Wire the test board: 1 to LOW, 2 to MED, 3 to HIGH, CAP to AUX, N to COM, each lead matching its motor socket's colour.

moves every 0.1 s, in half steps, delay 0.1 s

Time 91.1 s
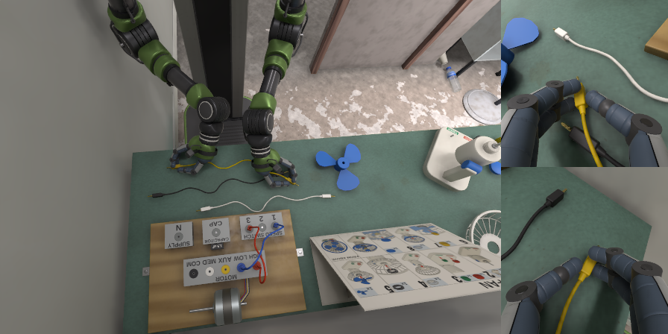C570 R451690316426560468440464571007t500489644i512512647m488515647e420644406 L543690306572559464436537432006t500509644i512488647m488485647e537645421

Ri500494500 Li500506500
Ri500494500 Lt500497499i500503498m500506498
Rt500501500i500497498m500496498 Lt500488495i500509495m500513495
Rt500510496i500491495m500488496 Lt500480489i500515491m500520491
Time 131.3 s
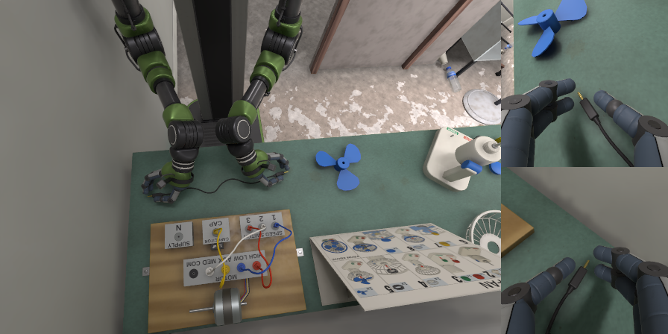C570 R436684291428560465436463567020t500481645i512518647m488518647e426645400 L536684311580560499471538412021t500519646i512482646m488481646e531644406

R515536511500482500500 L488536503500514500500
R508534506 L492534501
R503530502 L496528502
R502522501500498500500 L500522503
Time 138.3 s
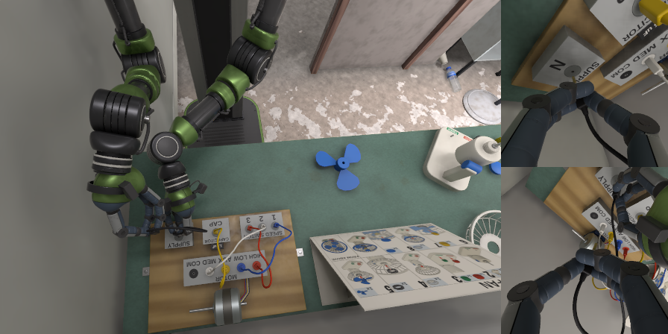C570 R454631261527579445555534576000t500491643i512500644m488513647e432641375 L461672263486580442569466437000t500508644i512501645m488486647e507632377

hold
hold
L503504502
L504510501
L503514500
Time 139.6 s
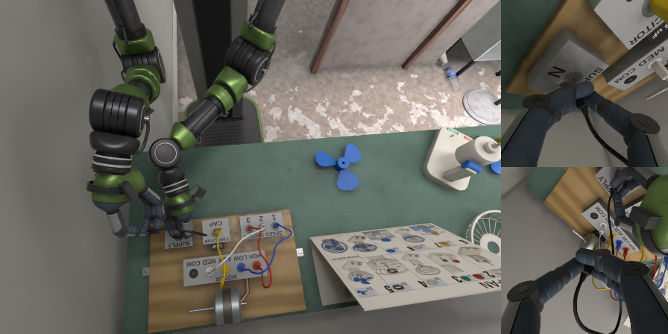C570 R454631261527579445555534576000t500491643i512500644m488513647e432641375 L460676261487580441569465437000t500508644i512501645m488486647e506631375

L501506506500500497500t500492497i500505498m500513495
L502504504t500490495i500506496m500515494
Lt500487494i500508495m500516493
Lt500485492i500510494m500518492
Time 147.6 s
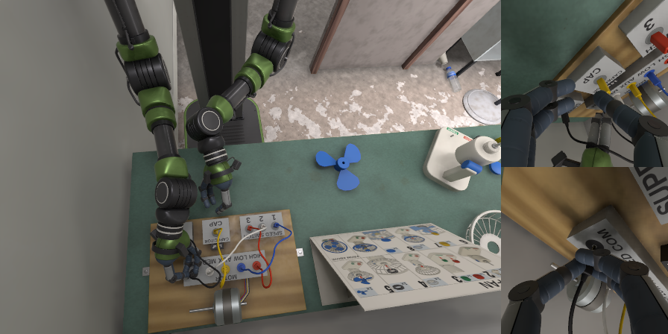C570 R469676236525578443554538575000t500493643i512499643m488514647e438637364 L484672281489580441568463437020t500519645i512481647m488482647e524643397

R499508502t500518490i500489494m500478490
R499516502
R499522502
R498526503
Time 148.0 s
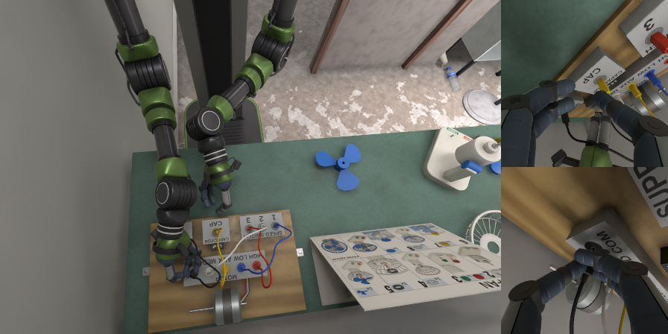C570 R469678236525578443554538575000t500494642i512498643m488514647e438637364 L484672281489580441568463437020t500519645i512481647m488482647e524643397

R498530503
R498534503
R498536503
hold
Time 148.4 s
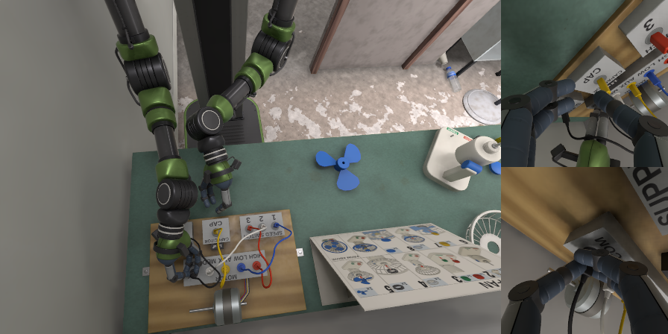C570 R469679236525577442554539575000t500493642i512498643m488513647e438637364 L484672281489580441568463437020t500519645i512481647m488482647e524642397

R499522504
R498506503
R498498503
R498498503
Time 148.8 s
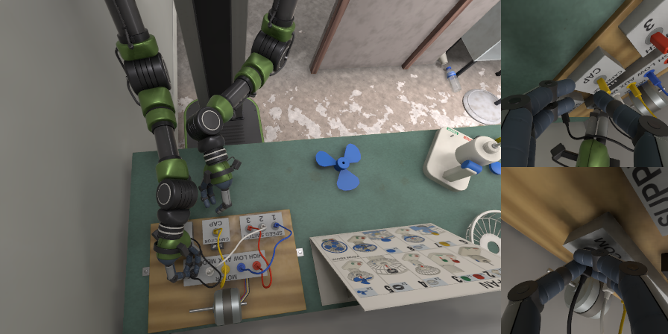C570 R469679236525577442554539575000t500493642i512497643m488513646e438636363 L484672281489580441568463437020t500519645i512481647m488482647e524642397

hold
R499500504500500503500
hold
hold
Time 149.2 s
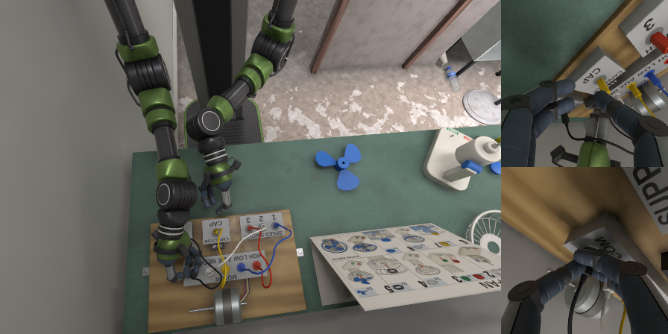C570 R469679236525578443554538575000t500493642i512497643m488513647e438637364 L484672280489580441568463437020t500519645i512481647m488482647e524643397

Ri500491495m500479491
Rt500511495i500498498m500485494
Rt500498500i500510502m500496498
Rt500489503i500519504m500504500
Rt500488503i500517503m500505500
Rt500488503i500513502m500506500
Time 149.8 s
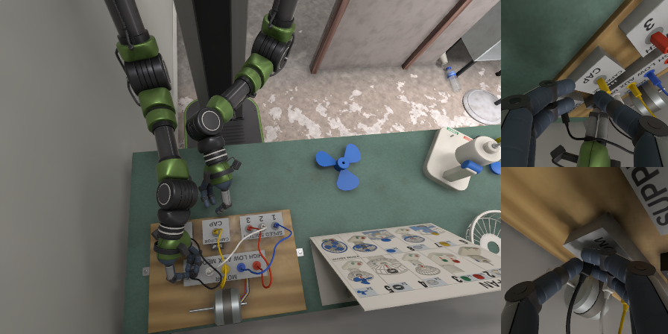C570 R468679236524578443553538575007t500487644i512509645m488514646e438637364 L484672281489580441568463437020t500519645i512481647m488482647e524643397

Rt500495501
Rt500499500i500506501m500501500
Ri500506502
Ri500506502
Ri500507502
R498496506
R496490512i500507502
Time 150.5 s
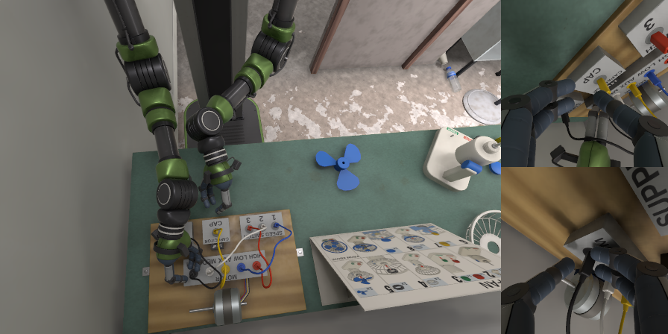C570 R468679236524578443553539575019t500480645i512515646m488518647e438637364 L484672281489580441568463437020t500519645i512481647m488482647e524643397

R490478527i500507502
R484468543
R473456564i500501500
R464452587i500497499
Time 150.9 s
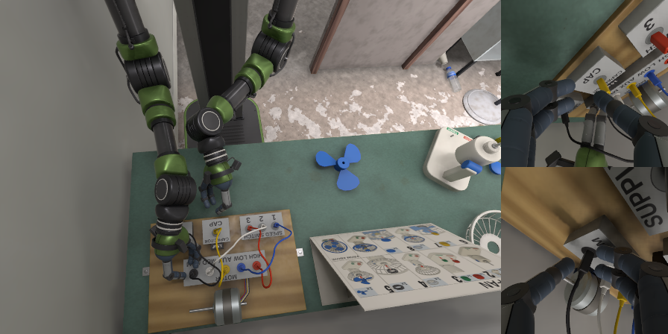C570 R467677239524578443553539575023t500480645i512522647m488518647e436638367 L484672280489580441568463437020t500519645i512481647m488482647e524643397

R456450606i500496499
R449450619i500496499
R444452625i500497500
R443454627i500498500
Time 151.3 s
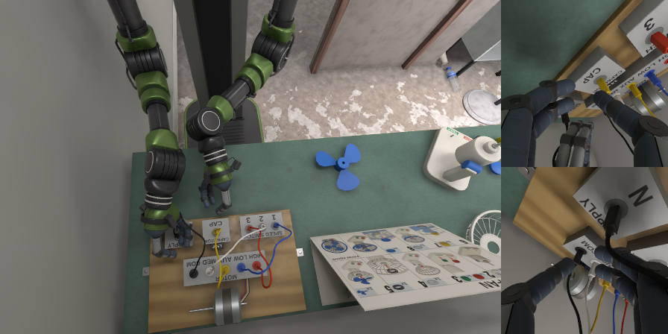C570 R460669254524578443553539575021t500480645i512519647m488518647e431643382 L484672280489580441568463437020t500519645i512481647m488482647e524643397

R448458620
R453462609
R457464594i500499497
R460464587i500501496
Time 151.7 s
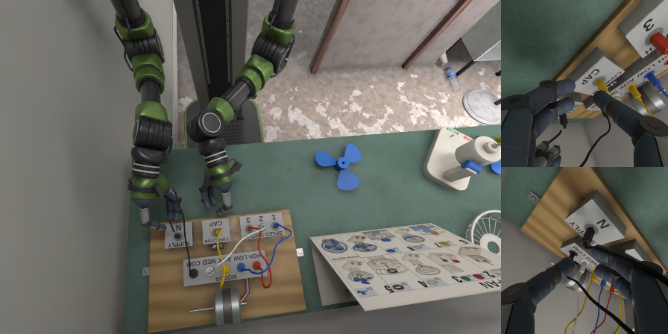C570 R454665270526577442553539575019t500480645i512516650m488518647e426645399 L485673279489581442568464437020t500519645i512481647m488482647e524643397

R498490513498500499500t500503500i500500495m500498500 B500500500
R499490512i500501494
hold
R491484523503500502500i500501494
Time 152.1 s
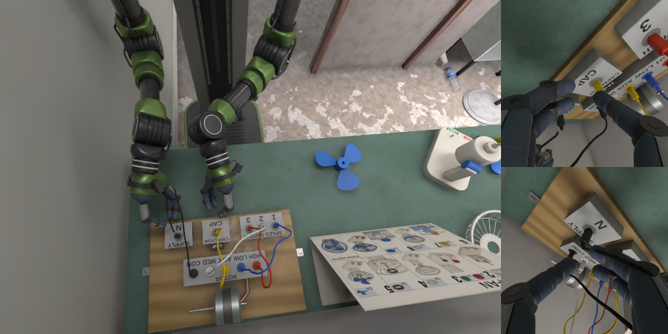C570 R454665270527575439554540574015t500482645i512514649m488515646e426645402 L485673279489580442569464437020t500519645i512481647m488482647e525643398

Ri500501493
Rm500502501
R490484525i500501493
R490486525
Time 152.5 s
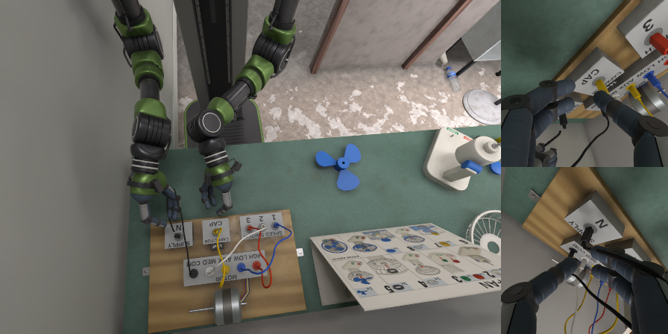C570 R454665270528574439554541574015t500483645i512516648m488515646e426645401 L485673280489580442568464437020t500519645i512481647m488482647e524643398

R491486523
R492486521
R493486520i500500494m500501500
R492488519
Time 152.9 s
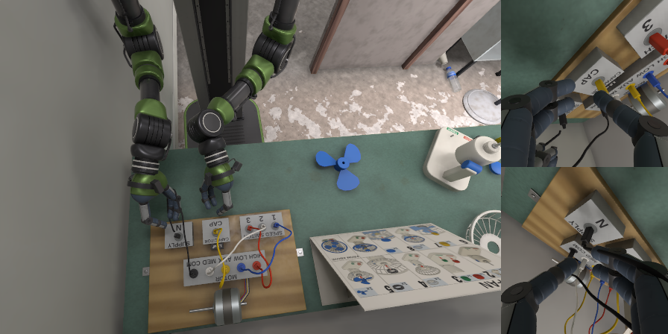C570 R454665270527574439554541574015t500483645i512516647m488516647e426645401 L485673280489580442569464437020t500519645i512481647m488482647e525643398

R492488519
R493488517
R493488517i500499495
R493490517t500498500i500502495m500503499
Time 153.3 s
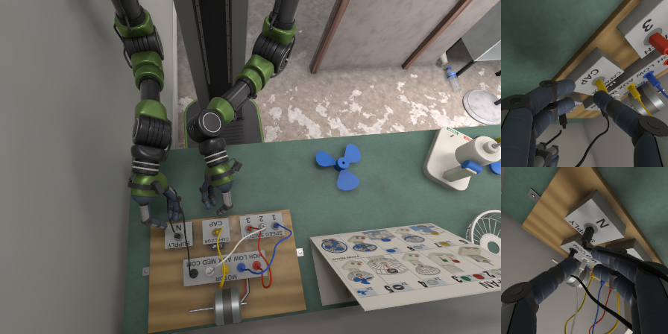C570 R454665269527574439554541574016t500483645i512516646m488516647e426645400 L485673280489580442569464437020t500519645i512481647m488482647e525643398

R494492515
R496494512t500498500m500503499
R498496506m500503500
R500498503i500502496
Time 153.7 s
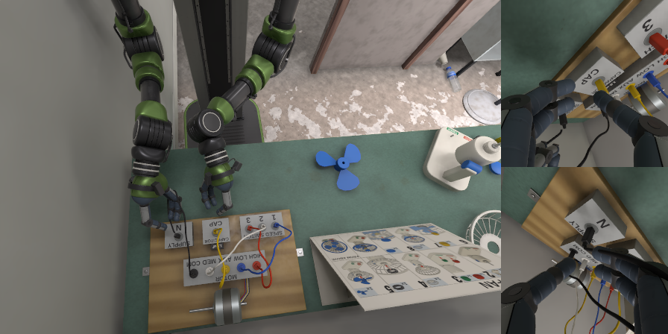C570 R454666269527575439554541574019t500482645i512517645m488518646e426645399 L485673280489580441568464437020t500519645i512481647m488482647e524643397

R506496499i500502497
R510496497m500500501
R511494495i500501498
R510494497i500501499m500499500
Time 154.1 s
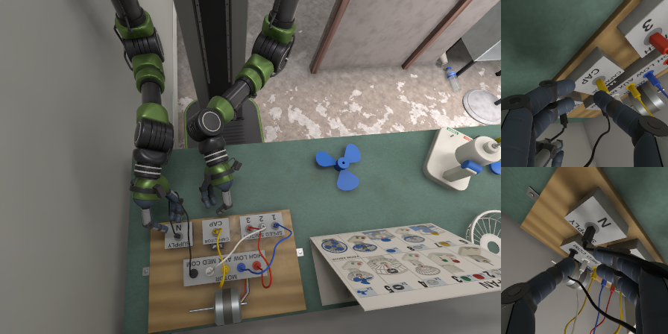C570 R455666267527575440554541574021t500481645i512518644m488520646e427645397 L484672280489580441568463437020t500519645i512481647m488482647e524643397

R506496499
Ri500500501m500498500
hold
Ri500500502
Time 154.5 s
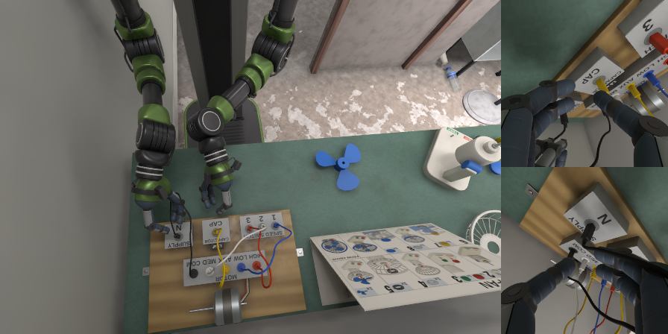C570 R456666267526576440554540574021t500481645i512519644m488519647e427645396 L484672280489580441568463437020t500519645i512481647m488482647e524643397

Rm500499500
Ri500500501
R501496498500502500500i500499501 L502496504
R496494495500506500500 L506494509
R493490490500512500500 L512490518
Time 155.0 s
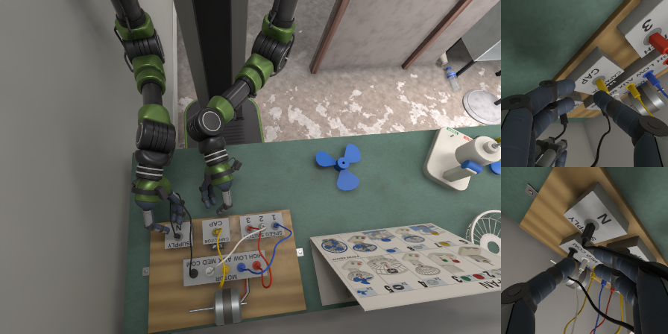C570 R456666267526576440554540574020t500481645i512518646m488518647e427645395 L485672280489580441568463437020t500519645i512481647m488482647e524643397

R486486482500518500500 L517484527
R480480476500524500500 L527478532
R474476471500530500500 L537474534
R473474468500536500500 L548470530
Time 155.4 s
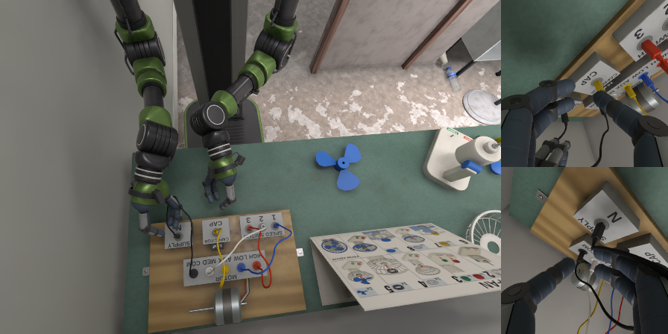C570 R454664264520576438561540569020t500481645i512519647m488518647e428645392 L488670284489580441568463437020t500519645i512481647m488482647e526643400

R472474470500538503500 L554468524
R474472474499538502500i500497499 L555470520
R475472477499538502500 L553472516
R478476479500538500500 L543476512
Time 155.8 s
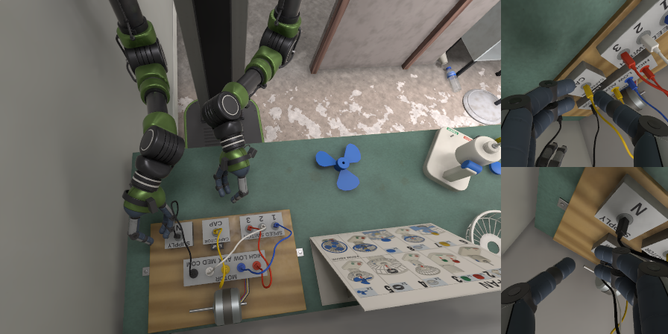C570 R449660258507576435573540555020t500481645i512519647m488518647e431644385 L496665288489580441568463437020t500519645i512481647m488482647e530644405

R478476479500538500500 L533482509
R480478480502538501500i500501500 L521488505
R480476480500538500500i500501500 L510494503
R481478482500536500500
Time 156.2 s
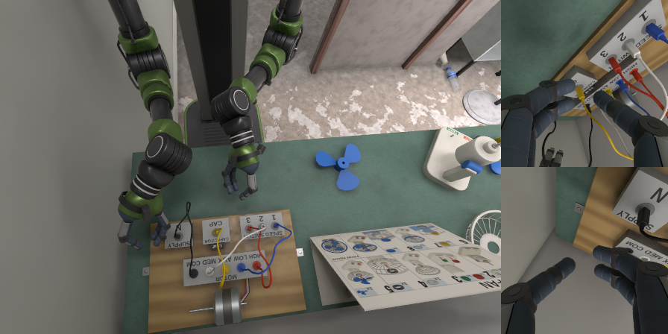C570 R445656255493576435583540538019t500481645i512518647m488518647e434642378 L501663289489580441568463437020t500519645i512481647m488482647e532645408

R482480484500532500500
R485484487500526500500
R489486492500520500500
R494490495
